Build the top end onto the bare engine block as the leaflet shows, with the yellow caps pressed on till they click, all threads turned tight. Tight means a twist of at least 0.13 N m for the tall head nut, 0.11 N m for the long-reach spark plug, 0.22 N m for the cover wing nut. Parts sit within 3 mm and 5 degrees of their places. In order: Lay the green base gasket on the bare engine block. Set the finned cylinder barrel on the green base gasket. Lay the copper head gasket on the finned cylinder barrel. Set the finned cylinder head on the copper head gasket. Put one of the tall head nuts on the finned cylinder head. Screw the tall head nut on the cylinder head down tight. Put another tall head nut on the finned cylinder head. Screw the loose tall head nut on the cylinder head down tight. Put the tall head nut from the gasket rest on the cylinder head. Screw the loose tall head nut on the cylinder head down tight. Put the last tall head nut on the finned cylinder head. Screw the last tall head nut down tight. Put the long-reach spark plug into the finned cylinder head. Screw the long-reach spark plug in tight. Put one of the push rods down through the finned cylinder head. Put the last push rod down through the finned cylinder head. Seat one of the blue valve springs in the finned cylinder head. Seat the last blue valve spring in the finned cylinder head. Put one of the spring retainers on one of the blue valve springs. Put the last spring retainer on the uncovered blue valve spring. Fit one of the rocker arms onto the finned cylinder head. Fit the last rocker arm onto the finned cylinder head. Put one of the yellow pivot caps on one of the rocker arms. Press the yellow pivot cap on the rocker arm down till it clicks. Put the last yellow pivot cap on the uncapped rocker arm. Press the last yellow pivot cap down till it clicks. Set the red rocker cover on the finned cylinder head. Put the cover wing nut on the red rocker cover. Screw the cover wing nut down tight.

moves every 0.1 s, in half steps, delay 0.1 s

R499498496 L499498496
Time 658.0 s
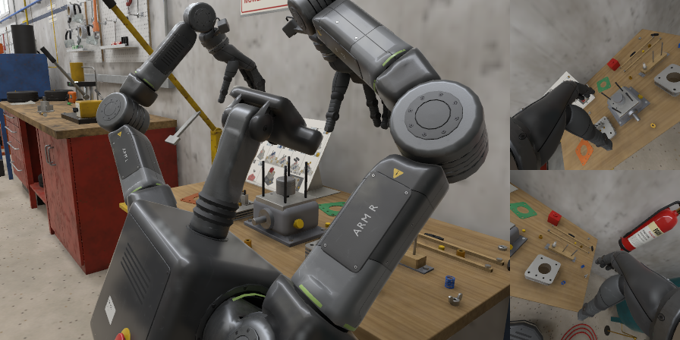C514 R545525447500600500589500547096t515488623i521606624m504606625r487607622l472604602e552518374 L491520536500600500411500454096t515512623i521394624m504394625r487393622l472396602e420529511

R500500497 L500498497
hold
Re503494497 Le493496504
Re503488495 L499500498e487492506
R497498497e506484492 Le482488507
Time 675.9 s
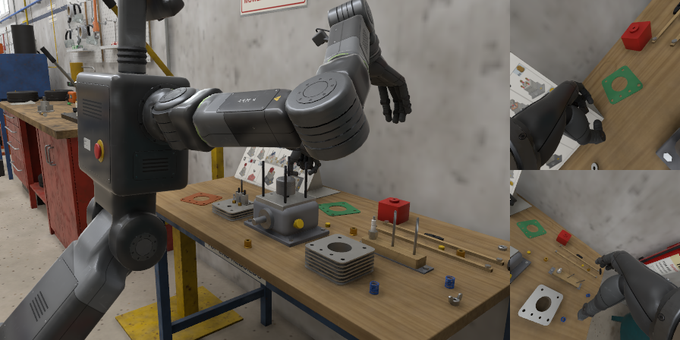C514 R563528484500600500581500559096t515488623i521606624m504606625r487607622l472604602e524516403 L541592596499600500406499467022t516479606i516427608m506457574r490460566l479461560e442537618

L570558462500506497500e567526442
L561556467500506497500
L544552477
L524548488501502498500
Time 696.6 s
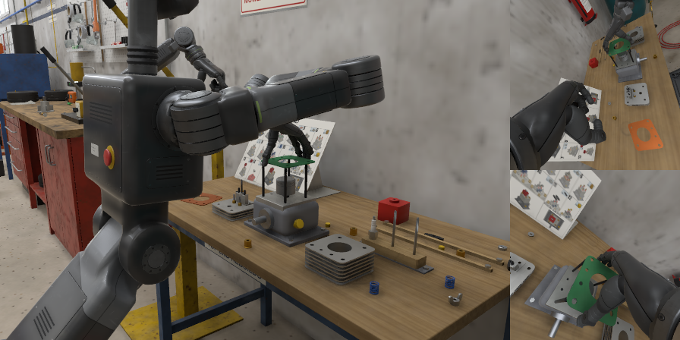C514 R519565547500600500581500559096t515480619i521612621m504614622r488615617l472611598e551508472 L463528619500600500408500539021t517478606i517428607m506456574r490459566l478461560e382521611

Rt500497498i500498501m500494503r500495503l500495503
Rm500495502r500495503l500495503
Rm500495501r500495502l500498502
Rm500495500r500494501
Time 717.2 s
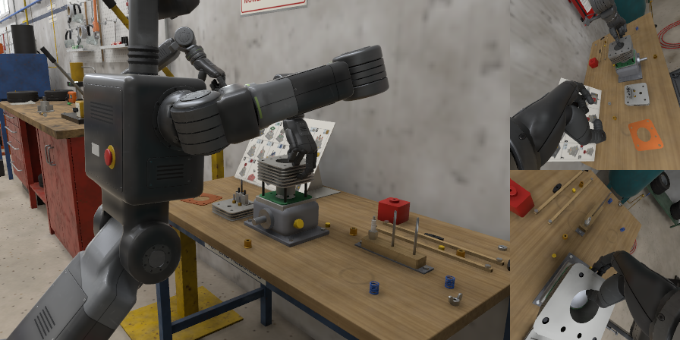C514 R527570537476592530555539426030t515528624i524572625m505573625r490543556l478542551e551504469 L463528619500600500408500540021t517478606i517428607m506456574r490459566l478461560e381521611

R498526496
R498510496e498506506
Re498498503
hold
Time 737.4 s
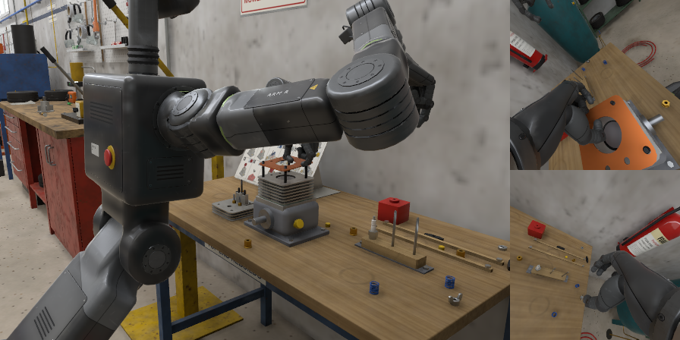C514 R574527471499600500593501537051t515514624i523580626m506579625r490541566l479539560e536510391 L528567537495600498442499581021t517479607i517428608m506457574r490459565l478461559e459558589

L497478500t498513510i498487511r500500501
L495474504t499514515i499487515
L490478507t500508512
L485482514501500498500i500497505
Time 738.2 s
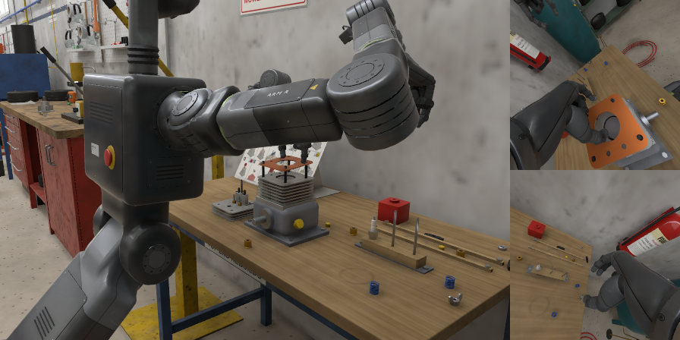C514 R574527471499600500593501537051t515514624i523580626m506579625r490541566l479539560e536510391 L525561541498600498441500581045t515494623i515411624m506457574r490459566l478461559e458555592

L481492518502500497500
L481492518
L482494517501498498500
L487508510
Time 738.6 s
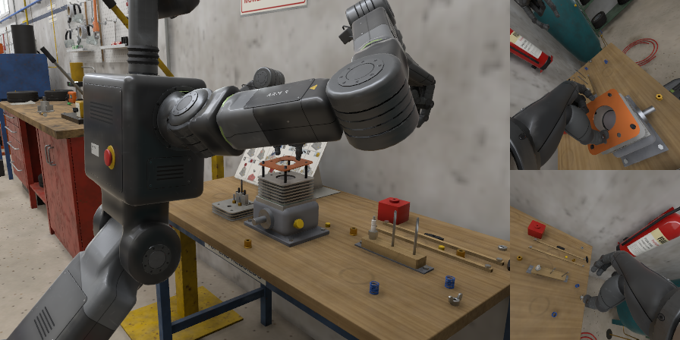C514 R574527471499600500593501537051t515514624i523580626m506579625r490541566l479539560e536510391 L521559545499600500441500581047t515496623i515411624m506457574r490459566l478461559e454555595

L492524504
L497536500
L499536502
L497536500
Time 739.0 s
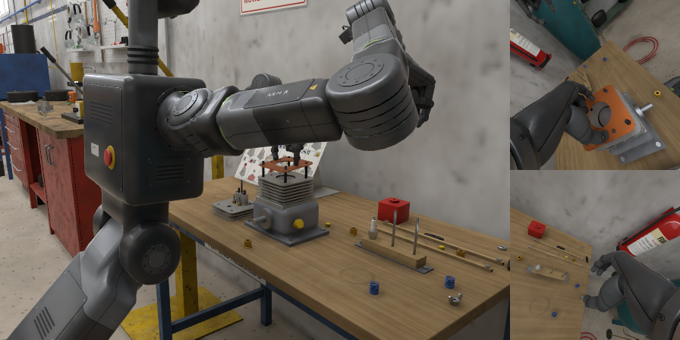C514 R574527471499600500593501537051t515514624i523580626m506579625r490541566l479539560e536510391 L521565546500600500440500580047t515496623i515411624m506457574r490459566l478461559e451558595

L497538500
L499542502
L499538502i501500500
L498532503
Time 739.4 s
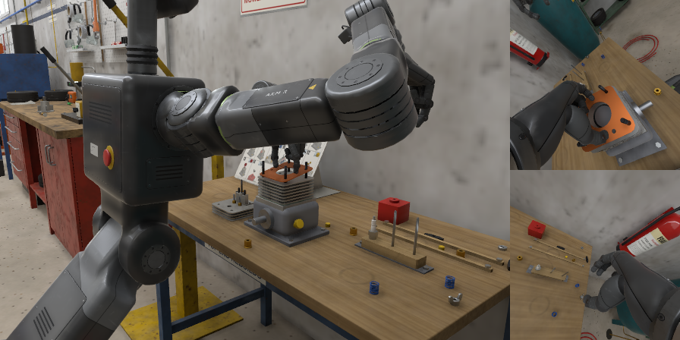C514 R574527470499600500593501537051t515514624i523580626m506579625r490541566l479539560e536510391 L520570545500600501440499580047t515496623i514411624m506457574r490459566l478461559e449561595

R499498502 L498528503t500499500
L499528502i501500501
L499526502i501500501
hold
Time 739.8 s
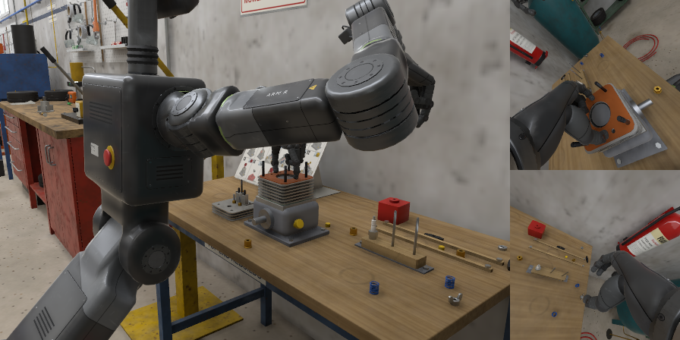C514 R574527470499600500593501537051t515514624i523580626m506579625r490541566l479539560e536510391 L521573545500600500440500580047t515496623i515411624m506457574r490459566l478461559e448563595

hold
hold
L499492502
L497462500
L499434502
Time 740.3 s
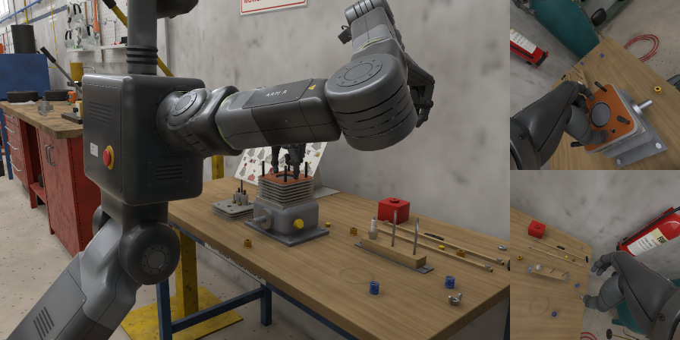C514 R574527470499600500593501537051t515514624i523580626m506579625r490541566l479539560e536511391 L520573546500600500440500580047t514495623i515410624m506457574r490459566l478461559e448563595

L497426500t501501500
L497452500
Li499500499
L497496500
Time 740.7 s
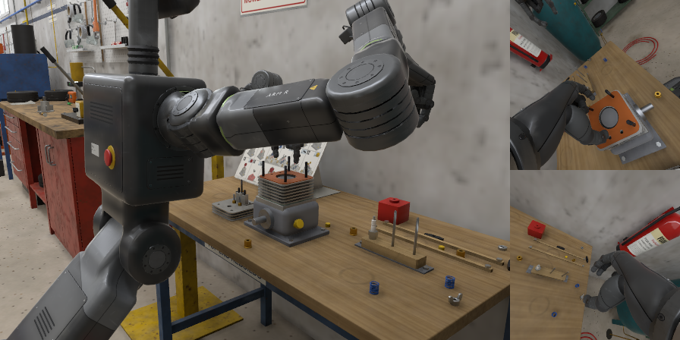C514 R574527470499600500593501537051t515514624i523580626m506579625r490541566l479539560e536510391 L521561545500600500440500580047t515496623i516411624m506457574r490459566l478461559e452556596

L497498500
hold
Li501499501m500500501
Lt500504501i502495502m499499512
Lt500509501i505493502m498485535
Lt500513500i506488500m499463546
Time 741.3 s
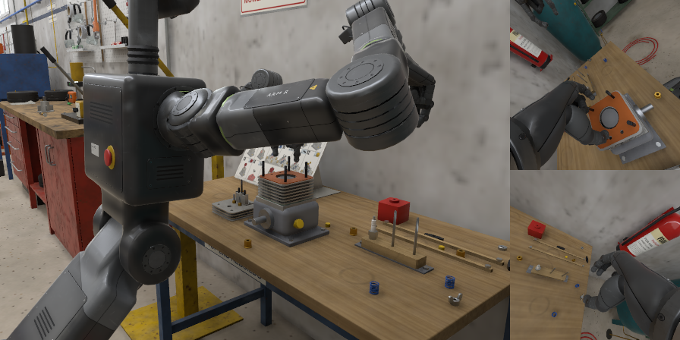C514 R574527470499600500593501537051t515514624i523580626m506579625r490541566l479539560e536510391 L521561545500600500440500580049t515497623i516408625m506457577r490459566l478461559e452556596

Lt500512499i507489499m501443537
Lm502453517
Lm501471502
hold
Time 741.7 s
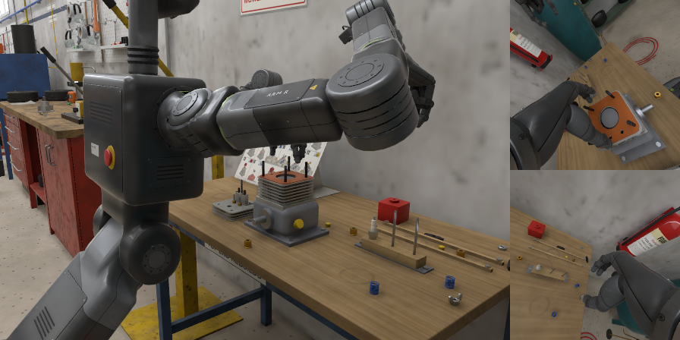C514 R574527471499600500593501537051t515514624i523580626m506579625r490541566l479539560e536510391 L521561545500600500440500580096t515512623i523394624m506404627r490459566l478461559e452556596

Lm500496499
L490494510500492500500t500495501i500505501m500506500
L479490524503478502500t500489501i500511501m500512500
L470486537506466505500t500488501i500512501m500512500
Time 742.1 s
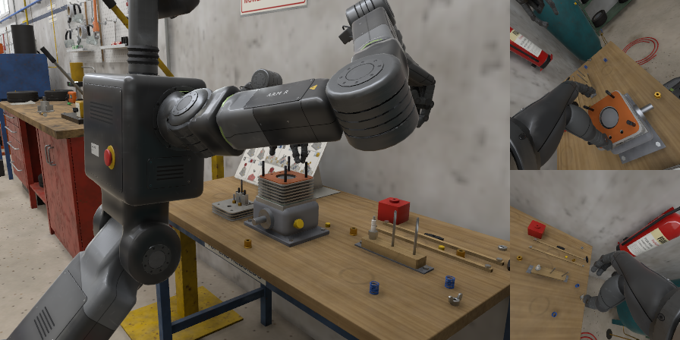C514 R574528470499600500593501537051t515514624i523580626m506579625r490541566l479539560e536510391 L520561546499600500439500579096t515511623i524396625m506395625r490459566l478461559e452556596

L464484541506460505500t500487500i500511500m500512500
L464484541505460506500t500487500i500511500m500512500
L466486539505460506500t500487500i500511500m500512500
L467488540505460506500t500486500i500511500m500512500
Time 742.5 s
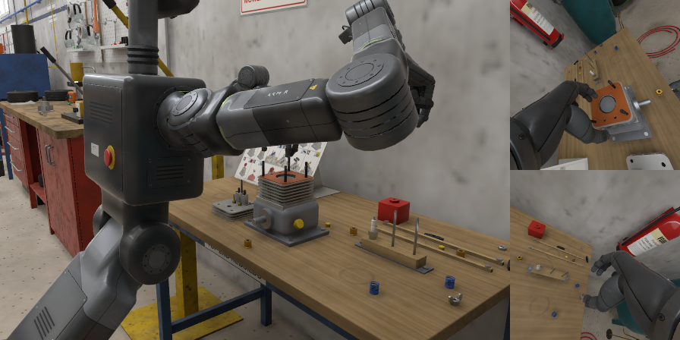C514 R574527471499600500593501537051t515514624i523580626m506579625r490541566l479539560e536510391 L514558554495600503421494561068t515495624i524411626m506412625r490459566l478461559e445554601

L468492539504460508500t500488500i500511500m500512500
L468496539504460508500t500490500i500512500m500512500
L468502539504460508500t500492500i500506500m500505500e465478524
L470508537501460508500t500498500i500506500m500504500e458472526
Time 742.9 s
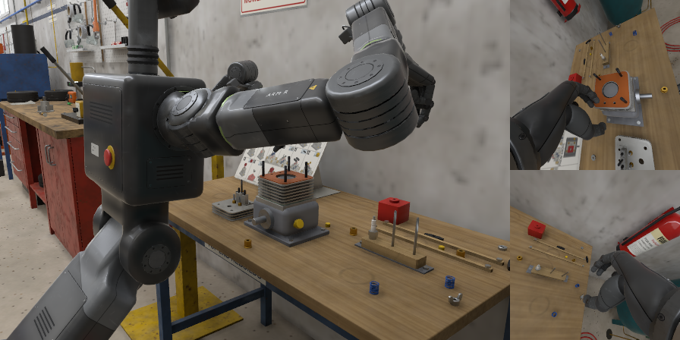C514 R574527470499600500593501537051t515514624i523580626m506579625r490541566l479539560e536510391 L507557562489599504407488536038t515480624i524426626m506427625r490459566l478461559e439552605

L470512537501460508500t500497500
L472518537501460508500t500498499i500504499m500503499
L474524535501460508500t501488497i499507498m500507498r500500498l501500498e462488514
L472530534500460510500t500499500i500501500m500501500r500501500l501500500e458484516
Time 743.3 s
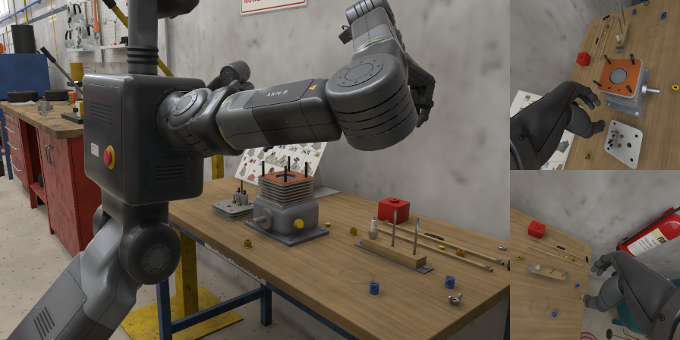C514 R574527470499600500593501537051t515514624i523580626m506579625r490541566l479539560e536510391 L502559569483598501402483508029t515476624i524432626m506431625r490459566l478461559e431548609

L472532534498460509500t500494499i499503499m500503499r500500499l500500499e462494511
L472536534498460509500t499505502i500496501m500497501r500500501l500500501e468506506
L475536534498460509500
L475536534498462509500
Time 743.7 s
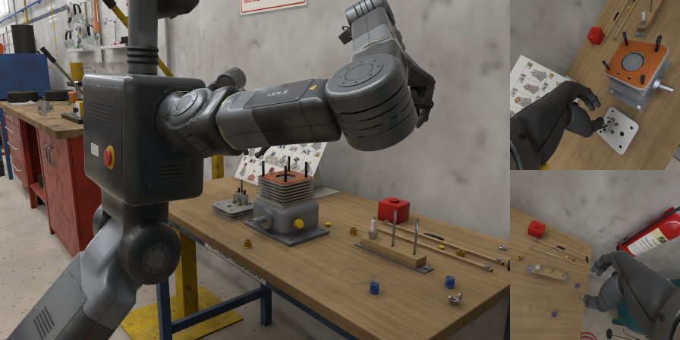C514 R574528470499600500593501537051t515514624i523580626m506579625r490541566l479539560e536511391 L496566576477597495405476480020t515470623i523435625m506434624r490460565l478461559e423547611

L475536534498462506500t500502500
L473540532497460508500
L472544534497460508500
L480548527498468506500
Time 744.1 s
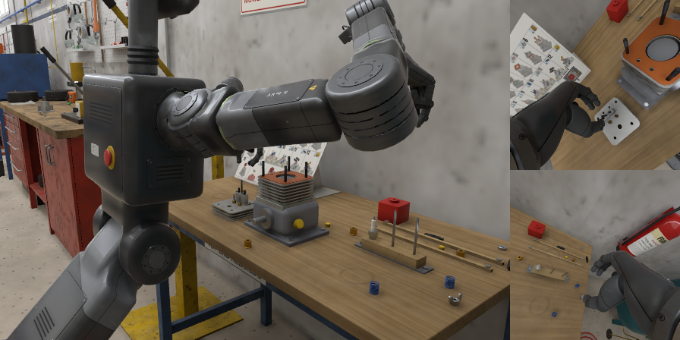C514 R574527470499600500593501537051t515514624i523580626m506579625r490541566l479539560e536511391 L491574582474596486416471455028t515474624i523432625m506432625r490460566l479461559e417549612

L487548518498482503500
L495536506499494502500
L496518502
hold
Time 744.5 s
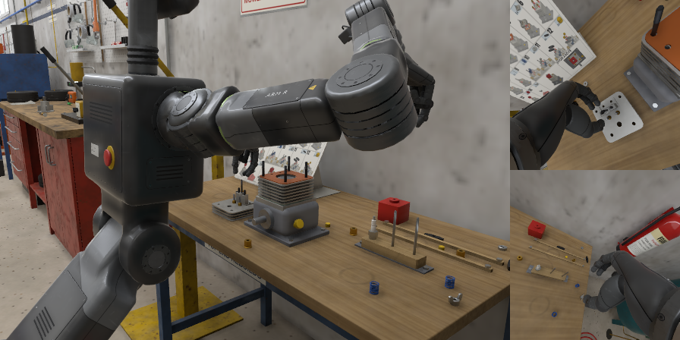C514 R574527471499600500593501537051t515514624i523580626m506579625r490541566l479539560e536511391 L488583586474594480424467443028t515475624i523432625m506432625r490460566l479461559e412553611

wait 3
L500498500
hold
L502498501
hold
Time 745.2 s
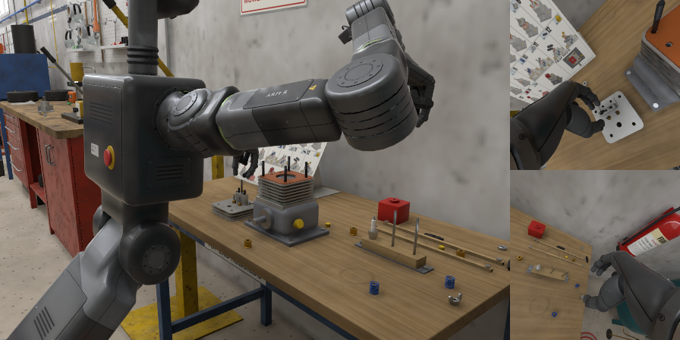C514 R574527471499600500593501537051t515514624i523580626m506579625r490541566l479539560e536511391 L488584586474594480424467443028t515475624i523432625m506432625r490460566l479461559e412553611

L500498500
hold
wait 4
L497520500
L496540499
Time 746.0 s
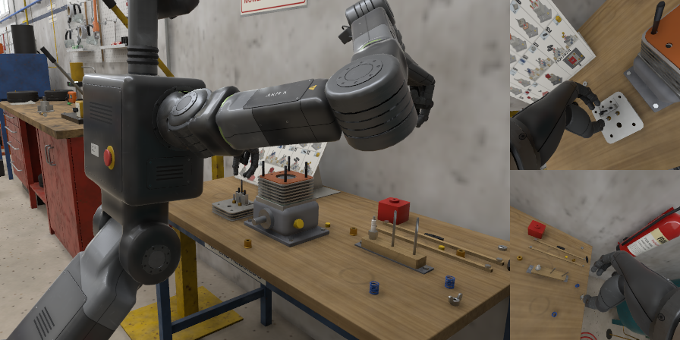C514 R574527471499600500593501537051t515514624i523580626m506579625r490541566l479539560e536511391 L489584586474595481424467443028t515475624i523432625m506432625r490460566l479461559e412553611

L494552501
L497552500
L497552500
L497550500
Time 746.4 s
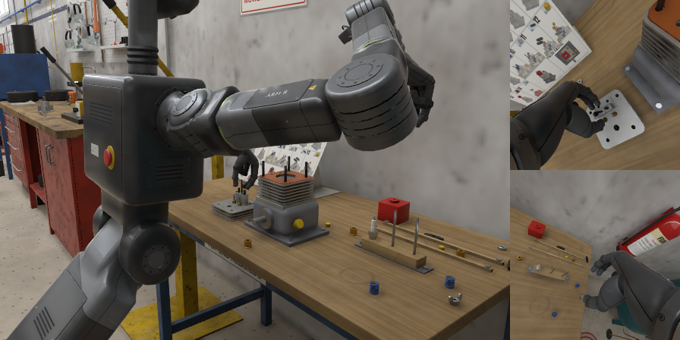C514 R574527471499600500593501537051t515514624i523580626m506579625r490541566l479539560e536511391 L488594586474594480424467443028t515475624i523432625m506432625r490460566l479461559e410556609

L499546502
L500536500
L500520500
hold
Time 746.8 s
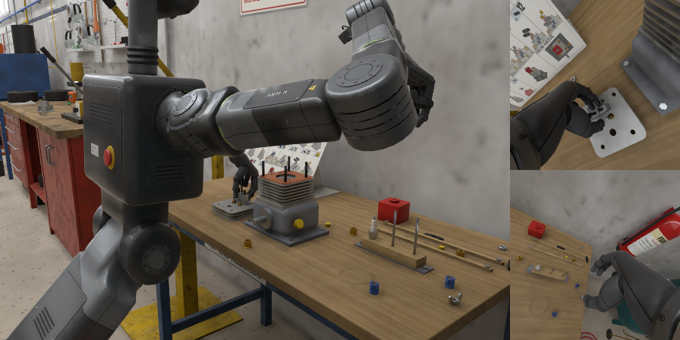C514 R574527471499600500593501537051t515514624i523580626m506579625r490541566l479539560e536511391 L488603586474594480424467443028t515475624i523432625m506432625r490460566l479461559e408560608

hold
Lt500497500i500503500m500502500
Lt500495500i500505500m500504500
Lt500495500i500505500m500505500
Lt500496500i500505500m500505500
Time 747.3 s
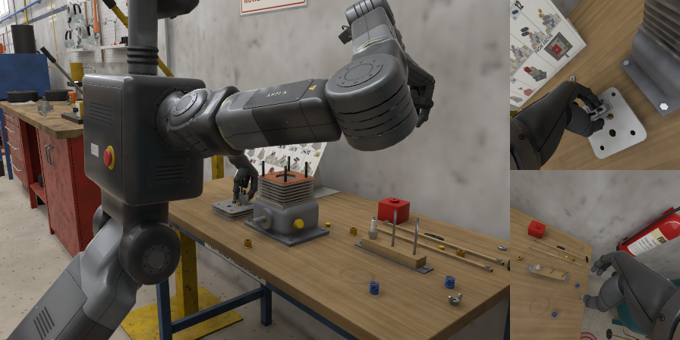C514 R574527470499600500593501537051t515514624i523580626m506579625r490541566l479539560e536511391 L488604586474594480424467443021t515471624i523435626m506435625r490460566l479461559e408560608

Lt500496500i500505500m500505500
Lt500496500i500506500m500505500
Lt500496500i500501500m501500500
Lt500496499i500504499m500503499
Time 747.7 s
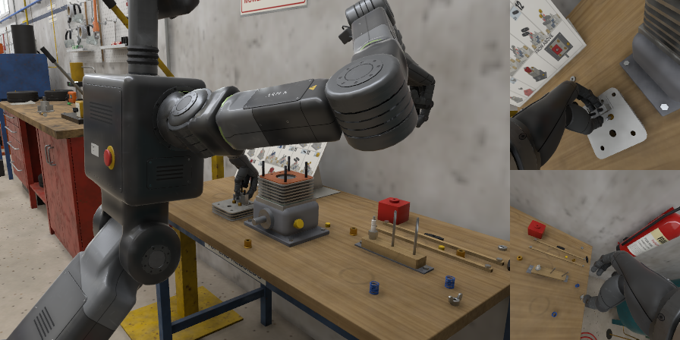C514 R574527471499600500593501537051t515514624i523580626m506579625r490541566l479539560e536511391 L488603586474595481424467443014t515468625i524439626m506439626r490460566l479461559e408560608

Lt501485495i499509497m500508497r500500498l500500498
Lt503476490i498515494m499513494r500500497l501500497
Lt503474489i497516494m499514493
Lt503473489i497517494m499515493r500500497l501499497
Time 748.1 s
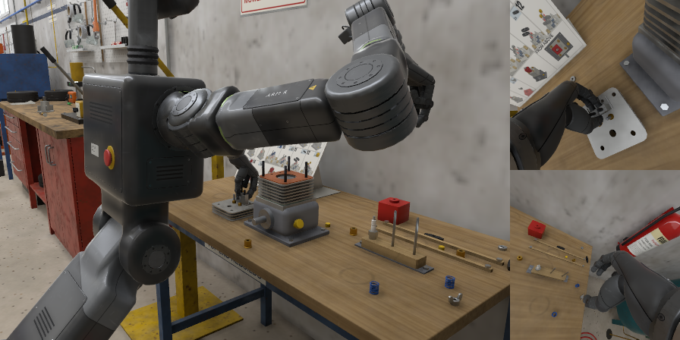C514 R574527471499600500593501537051t515514624i523580626m506579625r490541566l479539560e536511391 L488604586474595481424468443010t515465624i524440626m506440625r490460563l479461557e408560608

Li497516494r500500497
Lt503473488l500499498
Lr500500497l500500498
hold
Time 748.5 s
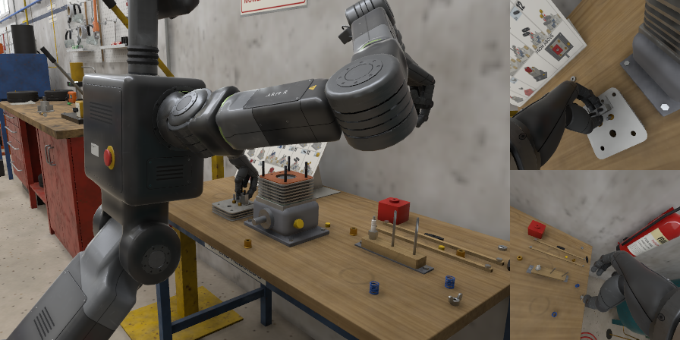C514 R574527471499600500593501537051t515514624i523580626m506579625r490541566l479539560e536511391 L488604586474595481424468443010t515465624i525440626m507440625r490460560l479460554e407560608

L498496499r500499497l500499498
L498490499
L498482499
L498472499r500499499l500499499
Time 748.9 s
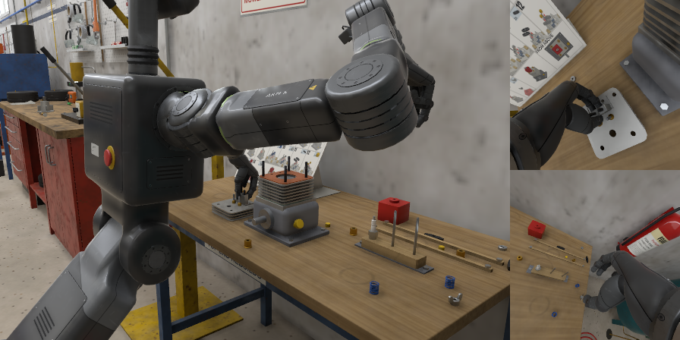C514 R574527471499600500593501537051t515514624i523580626m506579625r490541566l479539560e536511391 L488603586474595481424468443010t515465624i525440626m507440626r490459557l478459552e408560608

L500466500
L500466500
L503448500500494500500r500499499l500500499
L505422496500484500500e527474510
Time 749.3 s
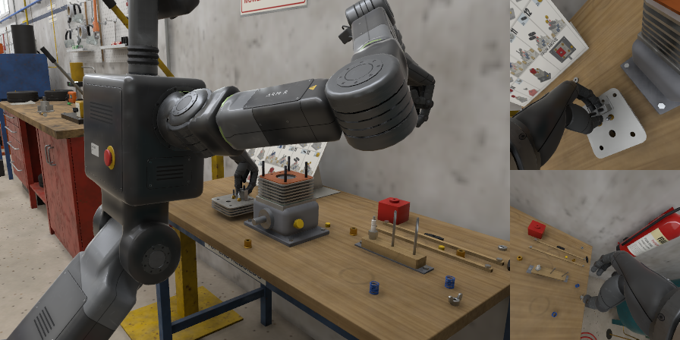C514 R574527471499600500593501537051t515514624i523580626m506579625r490541566l479539560e536511391 L488597586474595481425468442010t515465624i525440626m507440626r490458557l478458551e409558609

L509408492498474499500e540472510
L510416487499466502500e545464514
L509424484499462502500e546452515
L511426486499462502500e545438516
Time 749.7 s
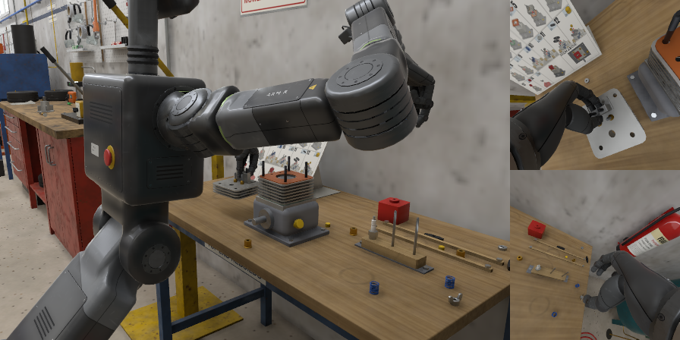C514 R574527471499600500593501537051t515514624i523580626m506579625r490541566l479539560e536510391 L490583584479595476437468429010t515465624i525441626m507440626r490457556l478458551e415554610

L511428486499462502500e541436516
L510430487499462502500t504473488e542432511
L508430486499462502500e540428507
L508430486500462500500e536426505
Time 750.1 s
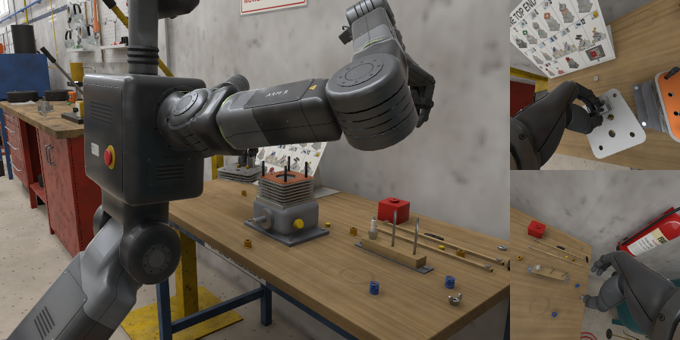C514 R574527471499600500593501537051t515514624i523580626m506579625r490541566l479539560e536510391 L492570581486595472458468415010t515465624i525441626m507440626r490457556l478458551e423541613

L509430484500462500500e534422501
L511428486500460500500e531420498
L510430483497460500500e530420493
L513440480497462500500e531428488
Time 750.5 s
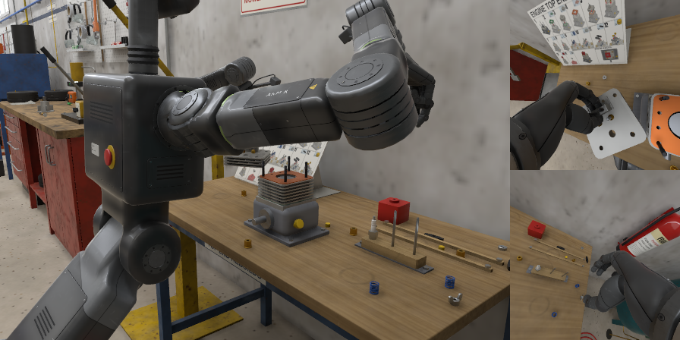C514 R574527471499600500593501537051t515514624i523580626m506579625r490541566l479539560e536510391 L495556577495595469486469406010t516465624i525440626m507440626r490457556l478458551e432522613

L518448473498462499500e539434482
L524456468500462500500e541438478
L527464460497462500500e547438470
L532472454497462500500e548434466
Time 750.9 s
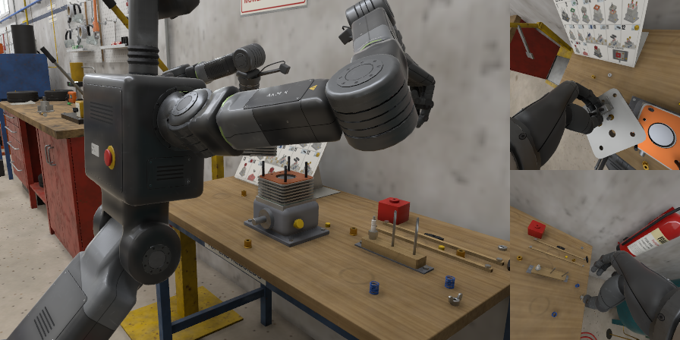C514 R574527471499600500593501537051t515514624i523580626m506579625r490541566l479539560e536511391 L500549572502595469508469405010t516465624i525441626m507440626r490457556l478458551e438512610

L534480451498462499500e546432459
L534482451498462499500e545432454
L534484451498462499500e546440449
L537484450498462499500e543436442
